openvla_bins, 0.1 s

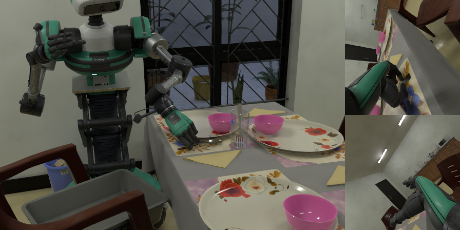R -325 -255 1221, 98 -13 -13, -13 3 -99, 96, tips 15 -12 123, 21 106 124, 4 106 125, -13 107 122, -28 104 102. L 61 114 1265, 50 76 42, -33 -28 90, 1, tips 18 -34 106, 19 -57 108, 6 -44 68, -10 -40 61, -21 -40 55. Camera 1249, -3 -95 -32

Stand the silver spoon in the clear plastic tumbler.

128 128 128 128 128 128 255 128 128 128 128 128 128 128 128 128 128 128 128 128 128 128 128 128 127 128 127 130 1 128 127 127 128 129 127 128 128 126 128 127 126 127 128 127
